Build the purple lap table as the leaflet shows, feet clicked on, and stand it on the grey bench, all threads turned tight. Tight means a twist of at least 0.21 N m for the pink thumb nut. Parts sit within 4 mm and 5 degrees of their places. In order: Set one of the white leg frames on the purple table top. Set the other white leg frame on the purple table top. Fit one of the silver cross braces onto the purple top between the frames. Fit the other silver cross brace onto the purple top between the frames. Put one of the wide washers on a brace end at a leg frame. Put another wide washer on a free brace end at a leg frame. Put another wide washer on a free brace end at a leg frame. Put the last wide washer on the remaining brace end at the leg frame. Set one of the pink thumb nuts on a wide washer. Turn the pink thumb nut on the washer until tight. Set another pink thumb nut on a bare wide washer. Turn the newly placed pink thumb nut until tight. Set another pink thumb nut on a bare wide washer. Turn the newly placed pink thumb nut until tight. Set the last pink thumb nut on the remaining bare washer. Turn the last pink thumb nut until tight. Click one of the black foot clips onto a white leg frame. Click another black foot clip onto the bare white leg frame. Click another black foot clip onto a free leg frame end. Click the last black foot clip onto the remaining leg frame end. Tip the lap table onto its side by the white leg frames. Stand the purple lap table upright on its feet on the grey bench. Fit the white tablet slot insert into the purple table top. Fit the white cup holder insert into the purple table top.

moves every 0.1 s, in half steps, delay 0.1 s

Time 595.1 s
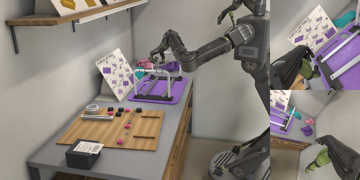C522 R668584782500600500423500564096t515488623i521606624m504606625r487607622l472604602e747582777 L530629682500600502591501459018t517476606i517430608m506456574r490460566l479461559e569601596

L453496401500484500500e523472428
L453504401500486500500e524466434
L453516403500486500500
L455526405500484500500
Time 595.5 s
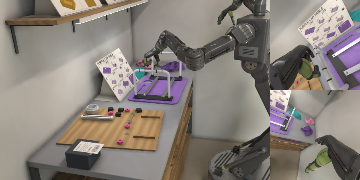C522 R668584782500600500423500564096t515488623i521606624m504606625r487607622l472604602e747582777 L519629660500600502595500470018t517476606i517430608m506456574r490460566l479461559e575593580

L456536408500484500500
L456542410500486502500
L458546412500486502500
L460550414500486500500
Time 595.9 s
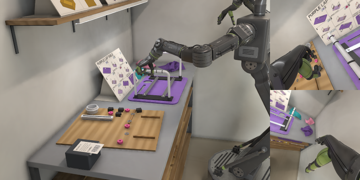C522 R668584782500600500423500564096t515488623i521606624m504606625r487607622l472604602e746582777 L509638640500600502598500481018t517476606i517430608m506456574r490460566l479461559e580588571

L460554416500486500500
L459558418500488502500
L461560420500488502500
L463560420500486500500
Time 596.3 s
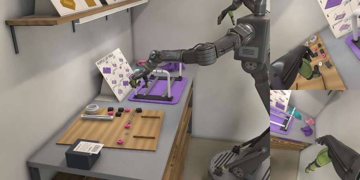C522 R668584781500600500423500564096t515488623i521606624m504606625r487607622l472604602e746582777 L499651621500600502600500491018t517476606i517430608m506456574r490460566l479461559e582587569

L463562422500486500500
L463564424498488502500
L466564429498488502500
L472564435500490502500
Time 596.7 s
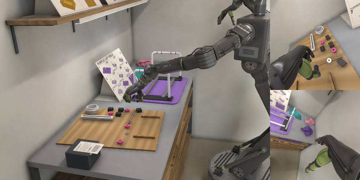C522 R668584781500600500423500564096t515488623i521606624m504606625r487607622l472604602e746582777 L491666604500600502600500501018t517476606i517430608m506456574r490460566l479461559e581594572

L478556452500492502500
L489540471
L495524487
L499514494
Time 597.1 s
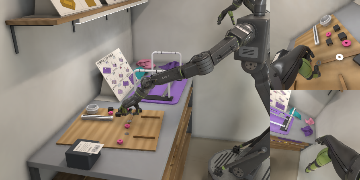C522 R668584781500600500423500564096t515488623i521606624m504606625r487607622l472604602e746582777 L487678595500600502600500505018t517476606i517430608m506456574r490460566l479461559e580601577

L500506498500498500500
hold
hold
hold
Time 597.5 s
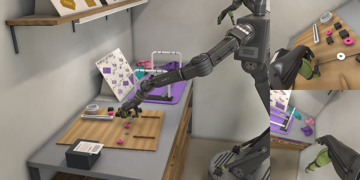C522 R668584781500600500423500564096t515488623i521606624m504606625r487607622l472604602e746582777 L486680595500600502600500506018t517476606i517430608m506456574r490460566l479461559e580602578

hold
hold
L504496502
hold
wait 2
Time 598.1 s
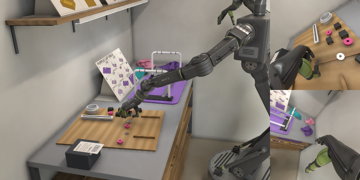C522 R668584781500600500423500564096t515488623i521606624m504606625r487607622l472604602e746582777 L486679595500600502600500506018t517476606i517430608m506456574r490460566l479461559e580602577

L502506500
L502516502498500500500
L502520502
L502518500
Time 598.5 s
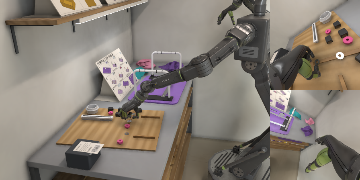C522 R668584781500600500423500564096t515488623i521606624m504606625r487607622l472604602e746582777 L486683595500600501600500506018t517476606i517430608m506456574r490460566l479461559e579604579

L502510500
L502504500
L502502500
hold
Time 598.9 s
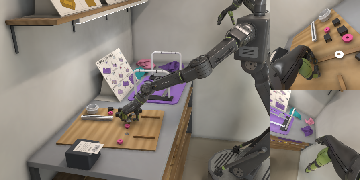C522 R668584781500600500423500564096t515488623i521606624m504606625r487607622l472604602e746582777 L487685595500600501600500506018t517476606i517430608m506456574r490460566l479461559e579606580

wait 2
Lt500495500i500506499
hold
Li501505500
Li500505500
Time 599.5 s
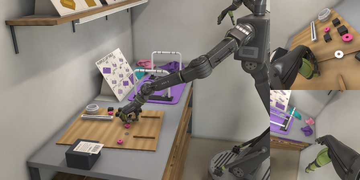C522 R668584781500600500423500564096t515488623i521606624m504606625r487607622l472604602e746582777 L486685595500600501600500506012t517472606i517435608m506456574r490460566l479461559e579606580

Lt500499500i500505500
Lt500498500i500505500
Lt500501499i500501499
Lt501498498i501502498m500500498r500500498l500499499
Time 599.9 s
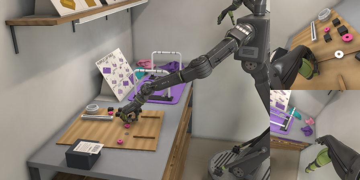C522 R668584781500600500423500564096t515488623i521606624m504606625r487607622l472604602e746582777 L486685595500600501600500506009t517472607i518438608m506456574r490460566l479461559e579606580

Lt501497498i501503498m500500497r500500497l501500497
Lt501496499m500500497
Lt500497499i500504499m500500497r500500497l501500497
Lm500500497r500500497
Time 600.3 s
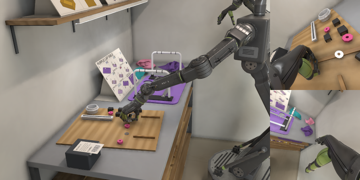C522 R668584781500600500423500564096t515488623i521606624m504606625r487607622l472604602e746582777 L486685595500600501600500506009t518471607i518438608m506456571r490460563l479461557e579606580

Lm500500497l500500498
Li501505498m500500497r500500497l500500498
hold
Lm500500497r500499498l500499498
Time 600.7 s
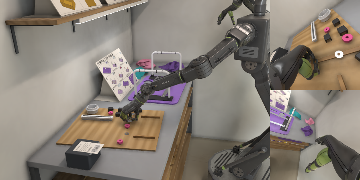C522 R668584781500600500423500564096t515488623i521606624m504606625r487607622l472604602e746582777 L487685595500600501600500506009t518470607i518438608m507456567r490460559l479461554e579606580

hold
hold
L502492500m500499499r500499499l500499499
L502484500
L502470500
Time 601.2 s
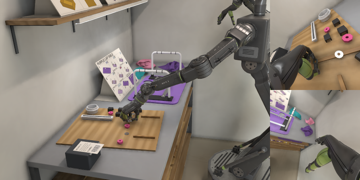C522 R668584781500600500423500564096t515488623i521606624m504606625r487607622l472604602e746582777 L487684595500600501600500506009t518470607i518438608m507456564r490459558l479459552e579605580

L506458505t499498498r499499499
L514444519
L523434536
L531428555500498498500
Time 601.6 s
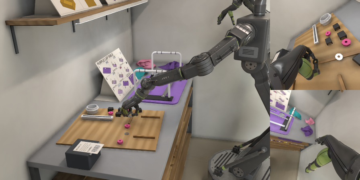C522 R668584781500600500423500564096t515488623i521606624m504606625r487607622l472604602e746582777 L488674598500600501600500506009t518470607i518437608m507455564r490458557l478459552e581597574

L536430568500496496500
L539432574503496494500
L541434574505498492500
L541436576507498491500e494480501
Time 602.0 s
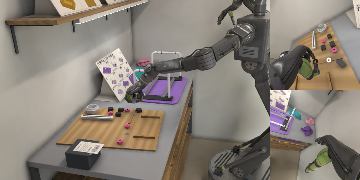C522 R668584781500600500423500564096t515488623i521606624m504606625r487607622l472604602e746582777 L496659613503600502600497509009t518470607i518437608m507455564r490458557l478459552e581591571

L541436576509498489500e491488507
L543438576509498489500
L543442576509498487500
L543444578509498487500
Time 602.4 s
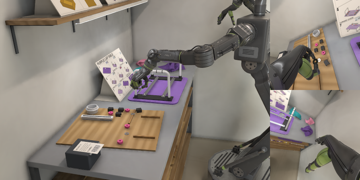C522 R668584781500600500423500564096t515488623i521606624m504606625r487607622l472604602e746582777 L505646630510599508599489510009t518470607i518437608m507455564r490458557l478459552e578590574

L543444580509498489500
L545448580507496491500
L547452583505498490500
L548458587503498492500
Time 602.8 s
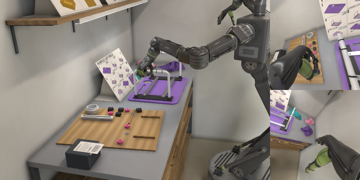C522 R668584782500600500423500564096t515488623i521606624m504606625r487607622l472604602e746582777 L515634649518597514597481512009t518470607i518437608m507455564r490458557l478459552e573595583

L550464587498498496500
L552478589494498499500
L554492591490498503500e472514586
L556514590485498509500
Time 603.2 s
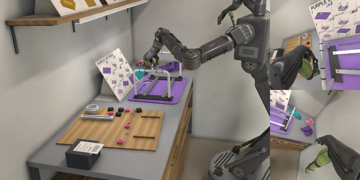C522 R668584782500600500423500564096t515488623i521606624m504606625r487607622l472604602e746582777 L526628668520597512597479514009t518470607i518437608m507455564r490458557l478459552e567599600

L555534583481496512500
L550560569479496512500
L544578550479498514500
L536592525483500512500
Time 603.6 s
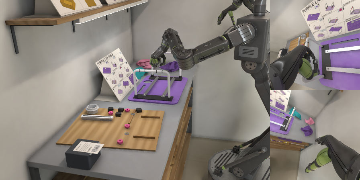C522 R668584782500600500423500564096t515488623i521606624m504606625r487607622l472604602e746583777 L537638685511599497598490518009t518470607i518437608m507455564r490458557l478459552e566607618

L528600505487500511500
L519604488489498507500e518536502
L512602477494498503500
L505590468498500502500
